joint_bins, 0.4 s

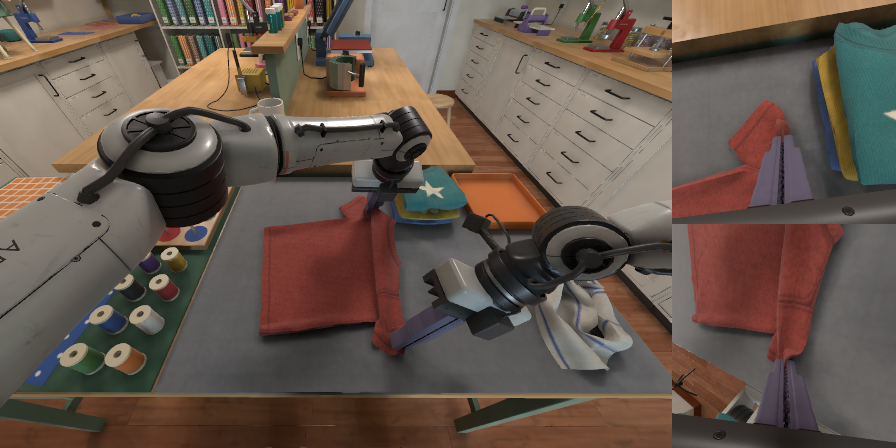R joints 126 54 -142 136 -66 34 55, 294 -104 846, -7 53 -84, -1 -85 -53, 3. L joints 94 -14 -106 49 81 -73 -113, 608 -89 846, 40 5 -92, 2 -100 -5, 3. Torso joints 286. Base. Head 0 46. Camera 151 0 1256, 70 0 -72, 0 -100 0

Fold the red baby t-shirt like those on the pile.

126 128 129 128 127 128 129 0 104 131 174 127 78 106 121 0 129 128 128 128 128 128
